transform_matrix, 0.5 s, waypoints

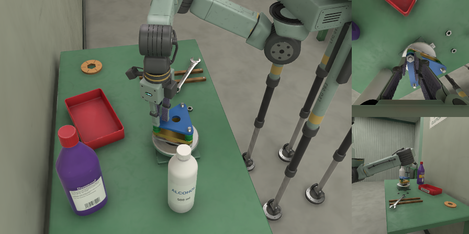R 684 157 140, 0 0 -100, -71 -70 0, 17. Base. Camera 847 765 816, -22 -64 -73, -95 31 2
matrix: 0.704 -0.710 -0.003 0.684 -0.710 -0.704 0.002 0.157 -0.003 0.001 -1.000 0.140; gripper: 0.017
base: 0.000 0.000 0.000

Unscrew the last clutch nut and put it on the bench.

matrix: 0.988 -0.154 -0.003 0.683 -0.154 -0.988 -0.001 0.153 -0.003 0.002 -1.000 0.140; gripper: 0.000
